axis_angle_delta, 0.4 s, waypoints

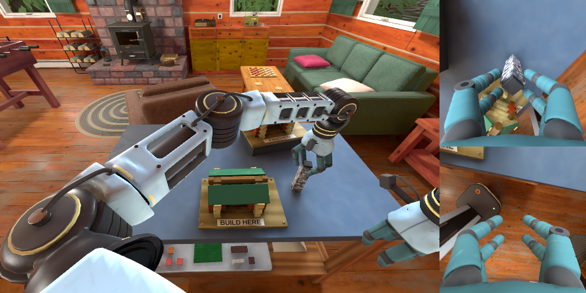R 425 -119 191, 0 0 -100, 78 -62 0, 31, tips 19 -24 131, 19 24 131, -19 24 131, -19 -24 131. L 602 84 137, 0 0 -100, -31 -95 0, 34, tips 18 25 131, 19 -25 131, -19 -25 131, -19 25 131. Base. Head 40 42. Camera 119 53 573, 57 48 -67, 64 -77 0

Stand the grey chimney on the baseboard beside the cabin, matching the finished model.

right position: 0.0 0.0 0.0; gripper: 3.1; index: 0.0 0.0 0.0; middle: 0.0 0.0 0.0; ring: 0.0 0.0 0.0
left position: 0.0 0.0 -0.2; gripper: 2.6; thumb: 0.0 -0.4 0.0; index: 0.0 0.4 0.0; middle: 0.0 0.3 0.0; ring: 0.0 -0.3 0.0
base: 0.0 0.0 0.0
head: -0.1 0.0
